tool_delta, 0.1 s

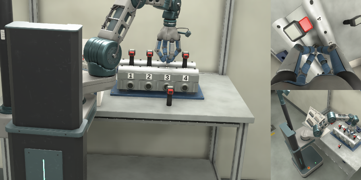R 172 495 1866, 0 100 0, -97 0 -25, 18, tips 0 -18 157, 18 0 157, 0 19 157, -19 0 157. Base. Camera 660, 1 33 94, 100 -4 0

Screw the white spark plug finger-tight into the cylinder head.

R500500500500500500498t500502500i498500500m500498500r502500500
